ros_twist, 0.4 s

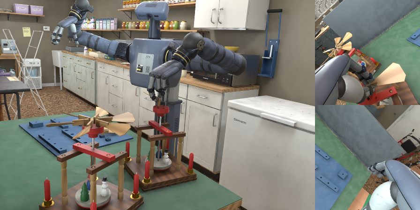R 461 -228 412, 0 0 -100, 100 0 0, 96, tips 15 -12 123, 21 106 124, 4 106 125, -13 107 122, -28 104 102. L 546 469 266, 5 -8 -100, -96 28 -7, 0, tips 15 -38 124, 24 -53 126, 7 -54 125, -10 -43 56, -22 -42 50. Base. Camera 1236 1057 466, -74 -63 -24, -66 75 5

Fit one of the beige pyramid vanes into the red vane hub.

right_twist: {linear: {x: 0.000, y: 0.000, z: 0.000}, angular: {x: 0.00, y: 0.00, z: 0.00}}
right_gripper: {position: 0.096}
right_thumb: {thumb_x: 0.000, thumb_y: 0.000, thumb_z: 0.000}
right_index: {index_x: 0.000, index_y: 0.000, index_z: 0.000}
right_middle: {middle_x: 0.000, middle_y: 0.000, middle_z: 0.000}
right_ring: {ring_x: 0.000, ring_y: 0.000, ring_z: 0.000}
right_little: {little_x: 0.000, little_y: 0.000, little_z: 0.000}
left_twist: {linear: {x: 0.002, y: -0.002, z: -0.010}, angular: {x: 0.02, y: -0.01, z: 0.00}}
left_gripper: {position: 0.000}
left_thumb: {thumb_x: 0.000, thumb_y: 0.000, thumb_z: 0.000}
left_index: {index_x: 0.000, index_y: 0.000, index_z: 0.000}
left_middle: {middle_x: 0.000, middle_y: 0.000, middle_z: 0.000}
left_ring: {ring_x: 0.000, ring_y: 0.000, ring_z: 0.000}
left_little: {little_x: 0.000, little_y: 0.000, little_z: 0.000}
cmd_vel: {linear: {x: 0.000, y: 0.000}, angular: {z: 0.000}}
